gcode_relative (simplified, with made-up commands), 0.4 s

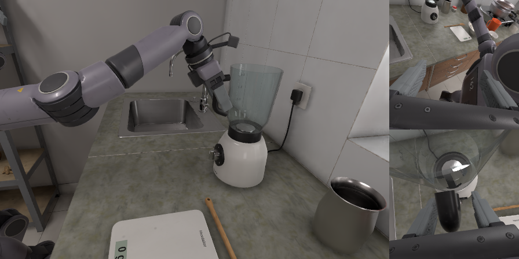R 499 -686 263, 37 -35 -86, -69 -73 0, 60. L 275 63 439, 1 -88 -48, -98 -10 15, 94. Camera -16 -900 444, 78 44 -44, 52 -85 6

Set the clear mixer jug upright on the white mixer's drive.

T1 G91 G1 X-28.3 Y27.2 Z31.9 A0.0 B0.0 C0.0 S92.1
